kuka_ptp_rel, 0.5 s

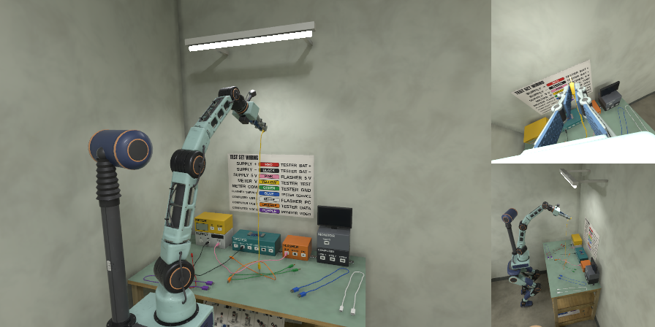R joints 33 8 27 47 -9 65 4, 605 -125 1460, 85 -19 -48, -22 -98 0, 10. Torso joints 234. Base. Camera -755 -580 1510, 92 37 -15, 37 -93 -3

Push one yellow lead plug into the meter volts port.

PTP_REL {A1 0.58, A2 -2.52, A3 -1.21, A4 -1.05, A5 1.56, A6 -13.16, A7 -0.53}
GRIP(0.1)
